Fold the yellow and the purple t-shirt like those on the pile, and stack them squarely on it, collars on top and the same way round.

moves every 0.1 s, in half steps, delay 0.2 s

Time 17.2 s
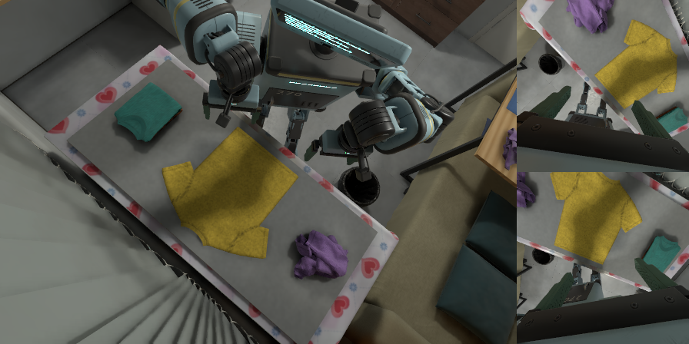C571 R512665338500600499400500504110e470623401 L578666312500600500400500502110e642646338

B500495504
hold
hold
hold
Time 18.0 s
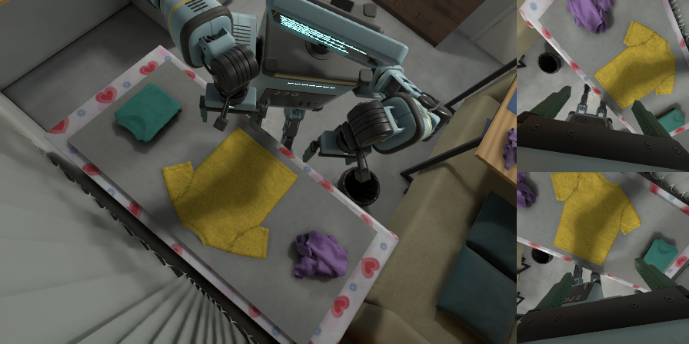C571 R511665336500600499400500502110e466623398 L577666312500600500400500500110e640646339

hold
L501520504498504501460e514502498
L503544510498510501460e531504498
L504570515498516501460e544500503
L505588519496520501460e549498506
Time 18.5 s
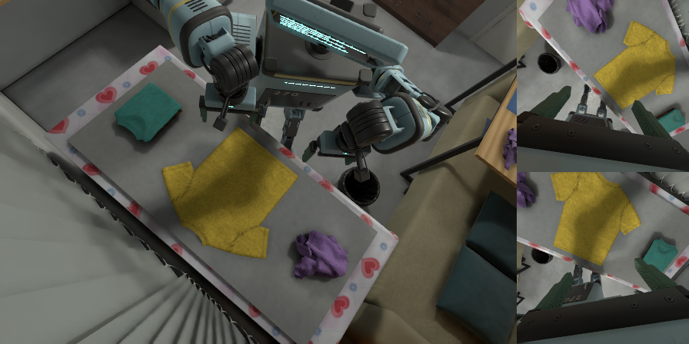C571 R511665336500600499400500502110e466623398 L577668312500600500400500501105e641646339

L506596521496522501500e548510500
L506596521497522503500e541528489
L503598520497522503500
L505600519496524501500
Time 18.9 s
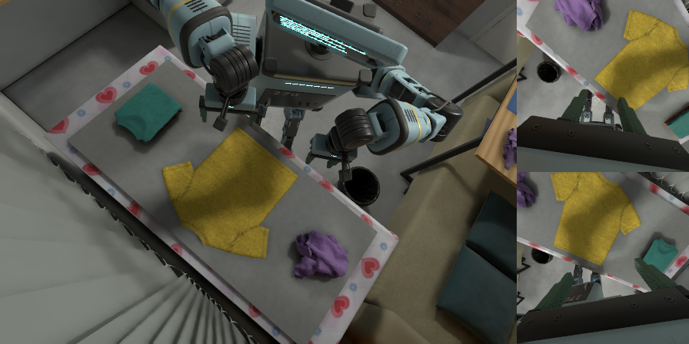C571 R511665336500600499400500502110e466623398 L578685316499600497401500515050e650647339

L505596519496524501500
L504596522495522503500
L504594522495522503500
L506594521496522501500
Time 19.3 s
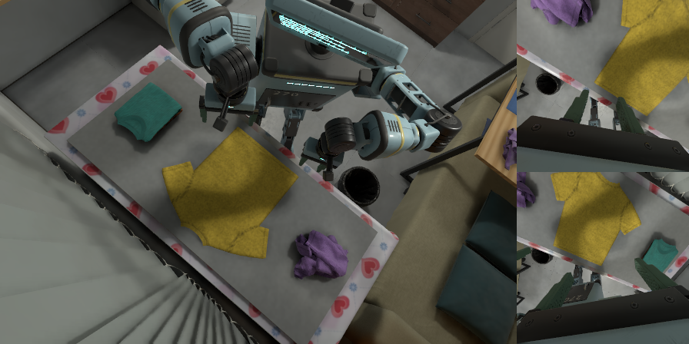C571 R511665336500600499400500502110e466623398 L579707320497600494405499532050e657657335

L503596520496522501500
L503598520496522501500
L506598521496522501500
L506594521496522501500
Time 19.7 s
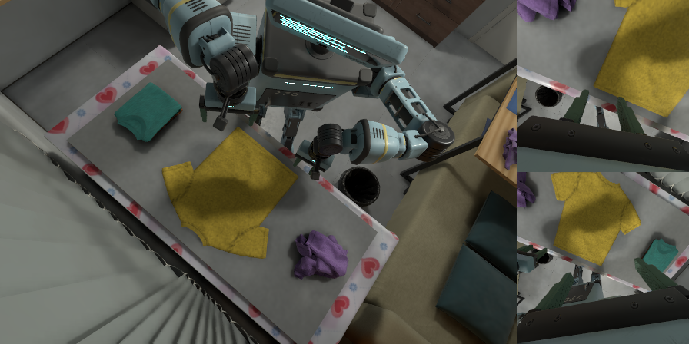C571 R511665336500600499400500502110e466623398 L580727325494599492412499548050e660668332

L503576518497518503500
L501554512497512503500
L502528506498506501500
hold
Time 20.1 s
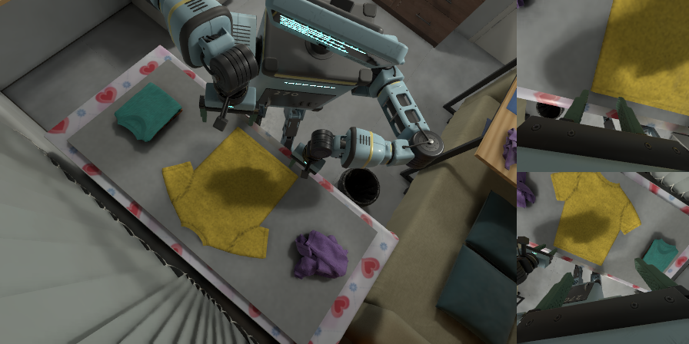C571 R511665336500600499400500502110e466623398 L581747330492599490420500561050e661679330

hold
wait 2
R496500499499500498500 L500500500
R489498499497500497500
R484496496497502495500
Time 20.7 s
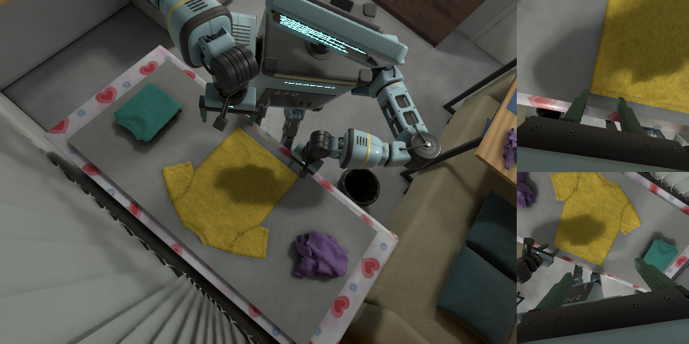C571 R511665336500600499400500502110e466623398 L581750330491599489422500563050e661681330

R480496495496502493500
R474498494494502491500e479514516
R469498493493500489500e474516521
R466496494493500487500e470522520
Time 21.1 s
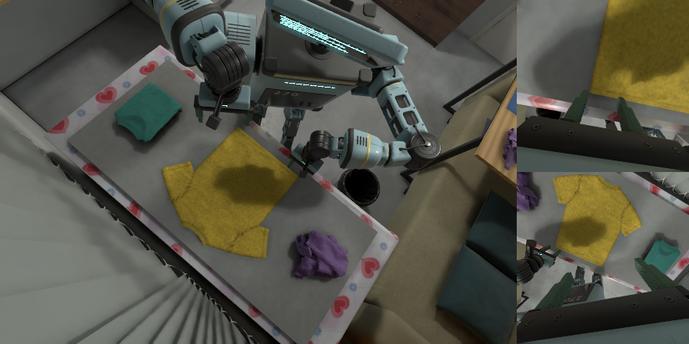C571 R508665336504600497400504503110e463625400 L581750330491599489422500563050e661681330

R461496494490502486500e466528521
R459500492490502484500e464534522
R454502491489500482500e460538523
R452506490487500483500e458544523
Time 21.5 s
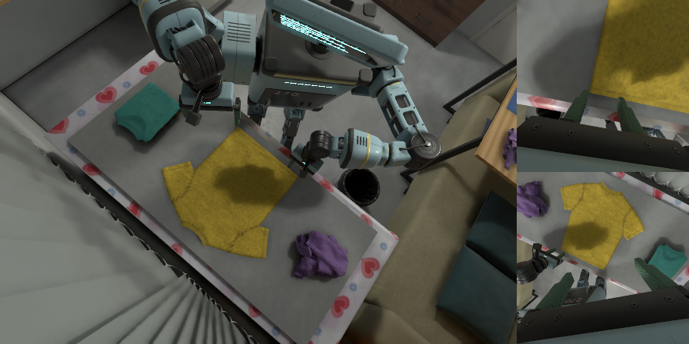C571 R500664334513599491401513503110e457630404 L581750330491599489422500563050e661681330

R450508490487500481500e458548523
R450514490487500481500e458556521
R451516488486498479500e457562519
R453524485484498479500e458568515
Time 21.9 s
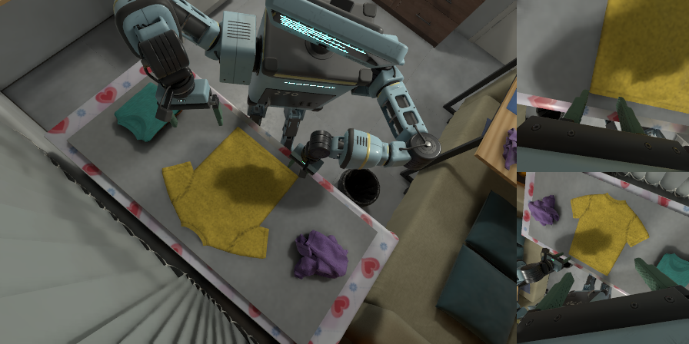C571 R490665332526595482404527501110e448639409 L581750330491599489422500563050e661681330

R454528481484496477500e459574511
R460532480483494475500e462578506
R463534478482494478500e467582500
R471534475480492478500e471586493
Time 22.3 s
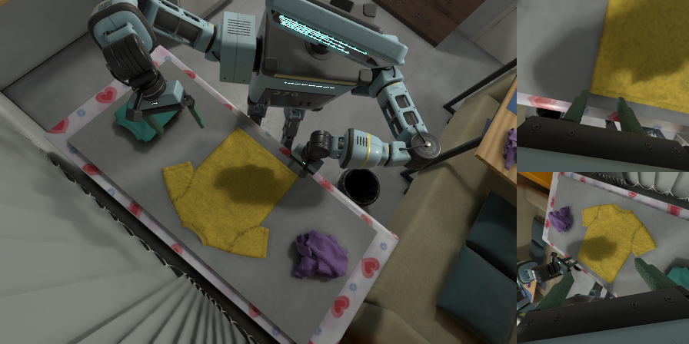C571 R480669329542587472409542495110e439654412 L581750330491599489422500563050e661681330

R478534471480490478500e476592486
R485530467477488481500e482590478
R490528463475486484500e488590470
R498520459473486484500e493588458
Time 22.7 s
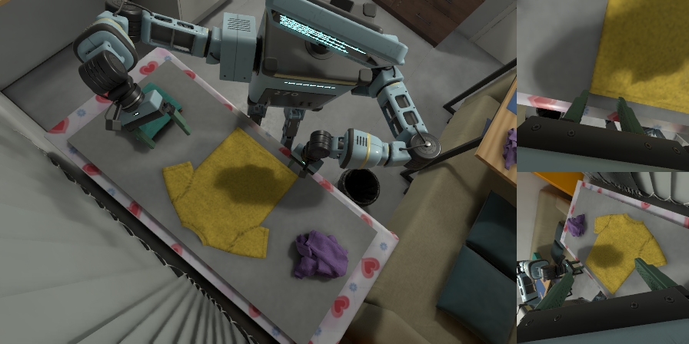C571 R473676324558573464419555482110e433673411 L581750330491599489422500563050e661681330

R507516455474486486500e502586452
R516510448476486488500e510578435
R526514440483488490500e518568425
R538526430491490490500e526562417
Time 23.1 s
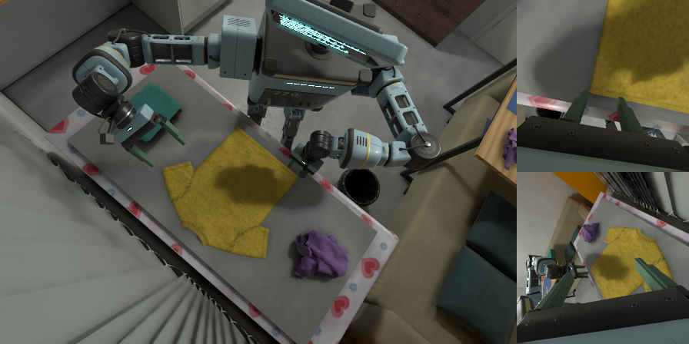C571 R472681315570558458428559463110e431692403 L581750330491599489422500563050e661681330

R552538420503496489500
R569560414522500488500
R585578412534504489500
R592590418544508495500e552524414
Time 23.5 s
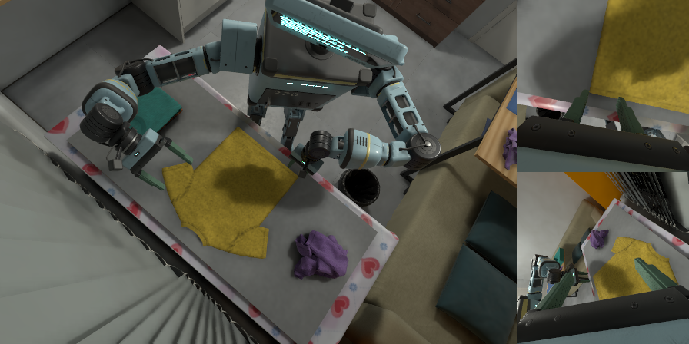C571 R480686301577549459436562454110e437705385 L581750330491599489422500563050e661681330

R599598429549510500500e554514420
R602598440549512506500e557508425
R603598451548512510500e560506429
R601594459545514515500e561498433
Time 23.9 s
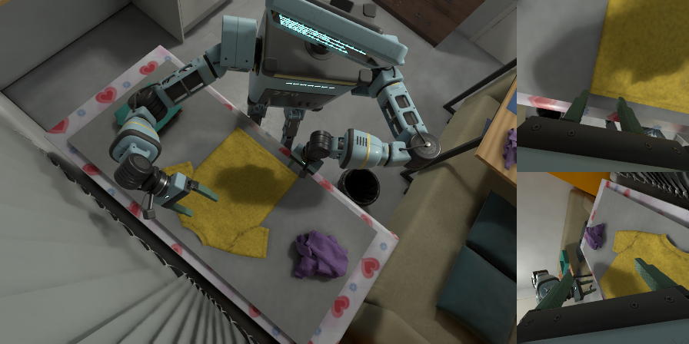C571 R499705283578556472438576478110e448711365 L581750330491599489422500563050e661681330

R599592466541514522500e563494438
R592582474534514526500e565488442
R584578480530516529500e565486448
R577570484525516531500e566482452
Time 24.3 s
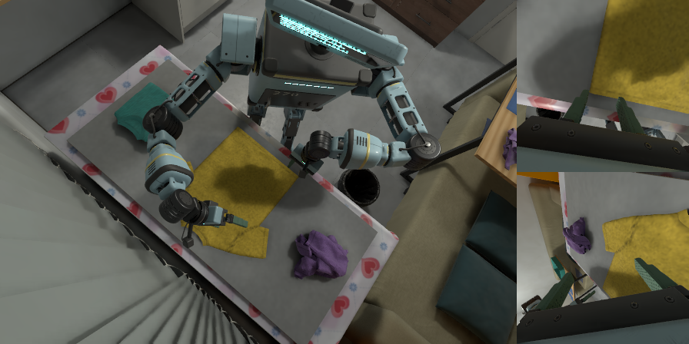C571 R521725273569571487430571509110e462711350 L581750330491599489422500563050e661681330

R569564486519516532500e565480456
R559554487513518534500e565476463
R548550487510518537500e563474465
R538540486505518536500e560472470
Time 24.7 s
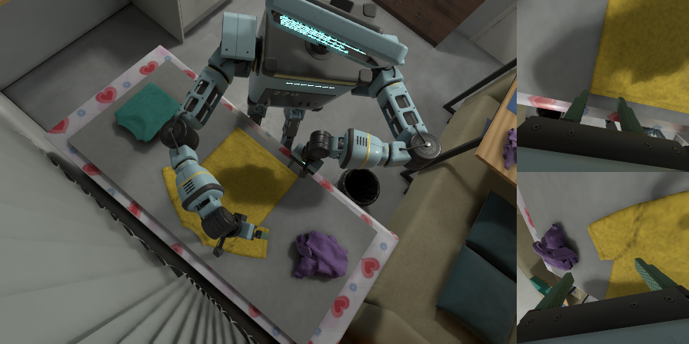C571 R538740269551586495419550530110e476707340 L581750330491599489422500563050e661681330

R529538486501518535500e559476474
R525522483496516532500e555472480
R518520483493516531500e553474482
R512514482491516529500e550476485
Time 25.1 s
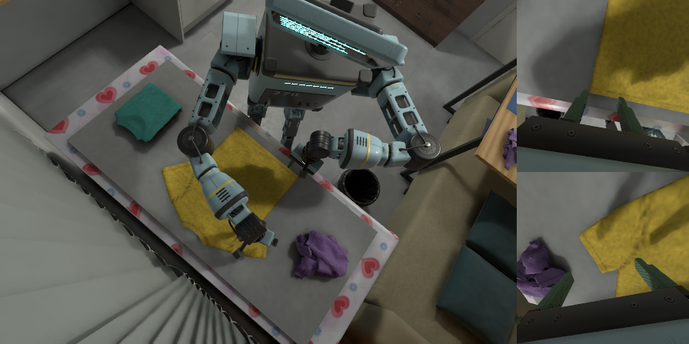C571 R547750266526596495414526544110e489702333 L581750330491599489422500563050e661681330

R507504480489514528500e547476490
R505502480488512526500e543478491
R504500483489512521500e537480492
R501496481489512520500e532482498
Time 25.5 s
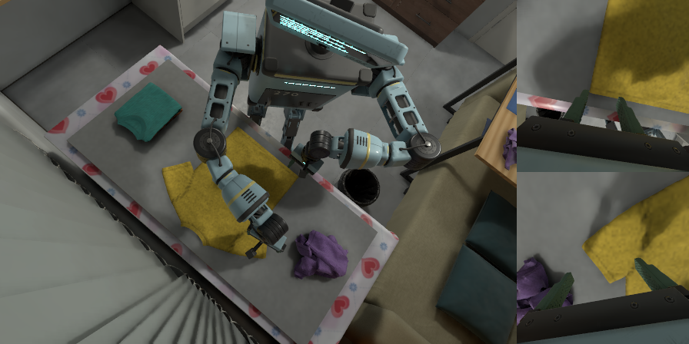C571 R550753262504599487415510553110e500696330 L581750330491599489422500563050e661681330

R499490482488510518500e531482498
R500492485489508513500e524486498
R501494487490506511500e518488499
R499492488490504511500
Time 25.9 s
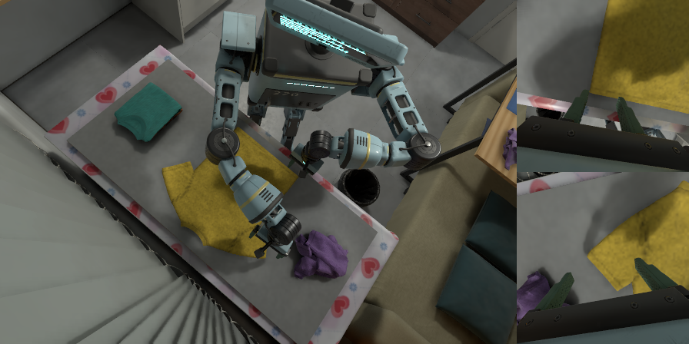C571 R550752258487597480419502559110e508692328 L581750330491599489422500563050e661681330

R500494492494504508500
R501496496495502503500
hold
hold
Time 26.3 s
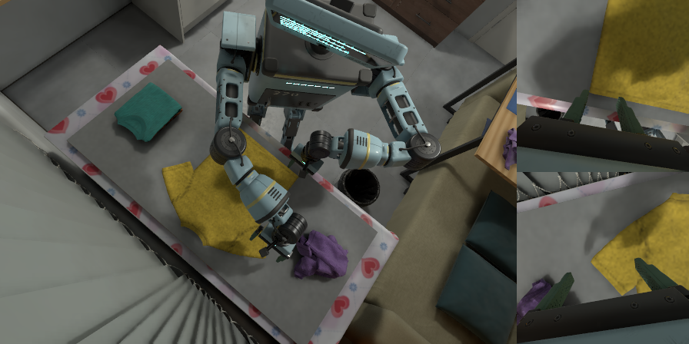C571 R550751256479594474422500562110e512690328 L581750330491599489422500563050e661681330

hold
R495510497501500502460 L499510498502500499495
R490520492501500502460 L499522496501500498500
R485534489502500499460 L498536492503500497500
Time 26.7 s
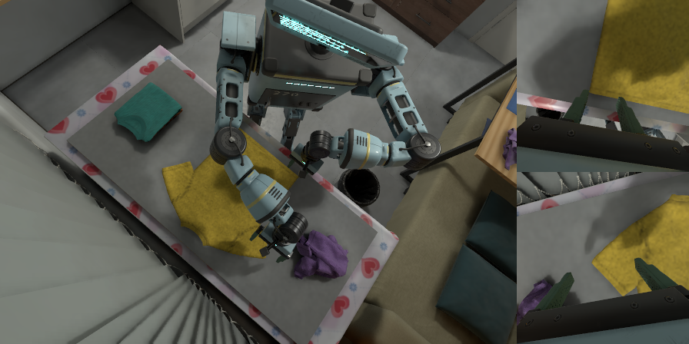C571 R550751256479594473422501562110e511690328 L581750330491599489422500563050e661681330

R481540484502500499460 L496544491505500497500e484518496
R479546485500500500473 L496550493507500494500
R481544484 L497546490505500495500
R482538488 L498540494505500497500
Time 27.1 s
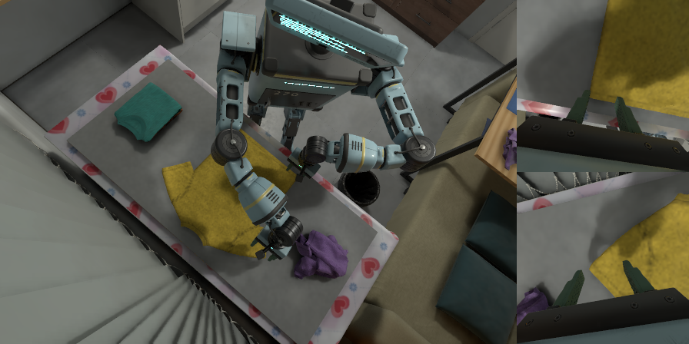C571 R547757253478594474422499563063e513694328 L581757329493599492422500563045e659685329

R489524490500500500500 L498526494
R491518496 L499514498502500499500
hold
hold
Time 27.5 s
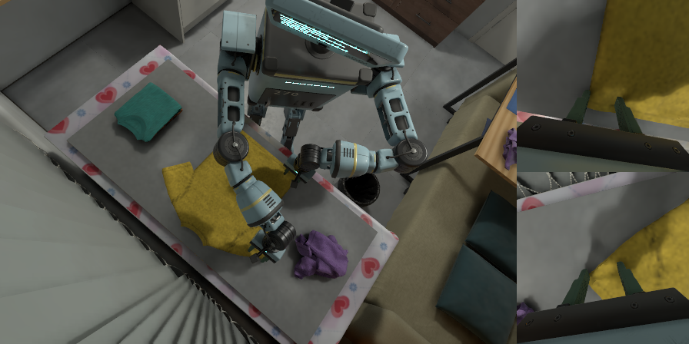C571 R544763251479594473422500562050e514698329 L580765328496600495422500563045e656689328

R493514498 L499508498
R493512498 L499506498
R496508499
L499504498
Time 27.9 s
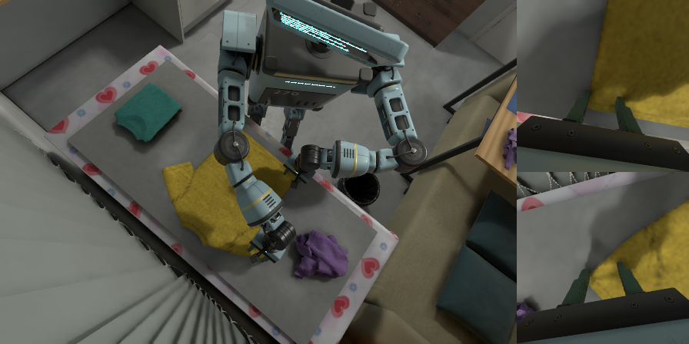C571 R544763251479594473422500562050e514698329 L580765328496600496422499563045e656689328

R496506499
hold
L499502498
hold
R496504499 L499504498
hold
R496506499
hold
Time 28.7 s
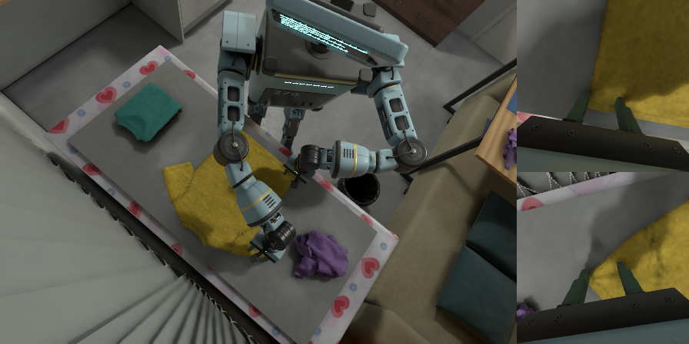C571 R544763251479594473422500562050e514698329 L580765328496600496422499563045e656689328

hold
R494506502501500502490 L498504499499500498490
R491506504501500502490 L494506502499500498490
R487506507502502499490 L493506504498500501490
R487508507502502499490 L491506506498498501490
R489508507501500502490 L493506504
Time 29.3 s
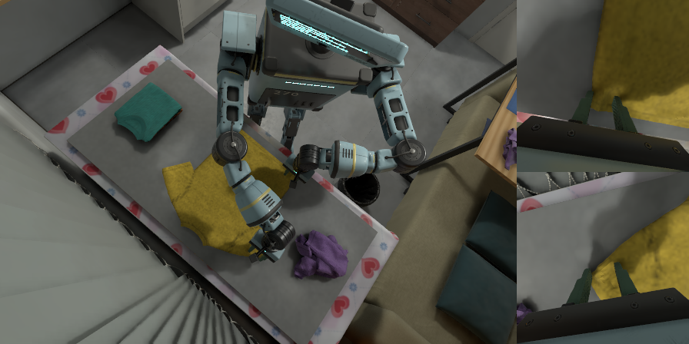C571 R543763251478594473422500562040e513698329 L579765328497600496422500563035e655689328

R493508504501500502497
hold
hold
hold
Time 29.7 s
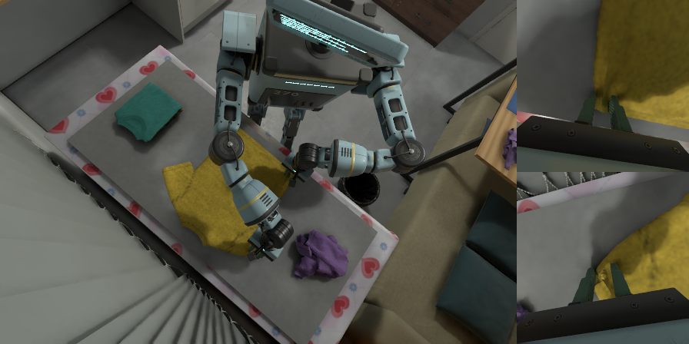C571 R542763252478594473422500563028e510698329 L579765329496600496422500562025e654689328

hold
R495508503502500499490 L496504501500500500490
R493508504502500499490 L495504503500500500490
R493506504502500499491 L495504503499500498490
R489506507501500502491 L495504503500500500493
R487508507501500502491 L495506503500500500495
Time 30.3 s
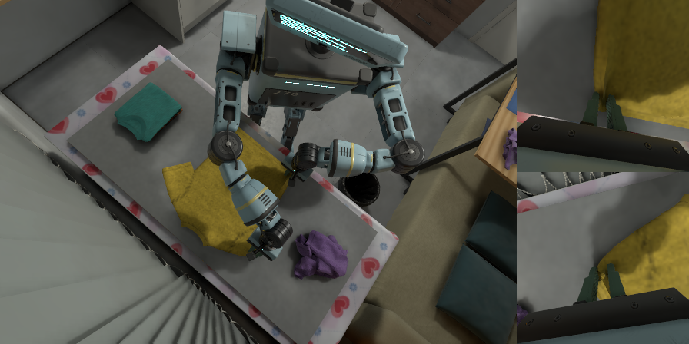C571 R542763253479594473422500563018e509698329 L578765329496600496422500563015e654689328

R491508506 L495504503
R493508506502500499495 L495504503
hold
hold
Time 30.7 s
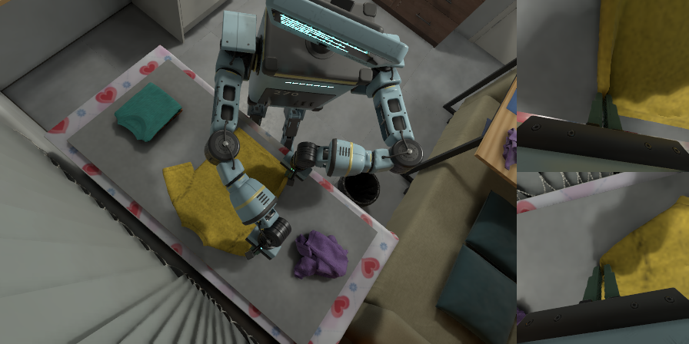C571 R540763254478594473422500562007e507697329 L577765330497600496422500563004e653689328

L499504502500500500490
hold
hold
hold
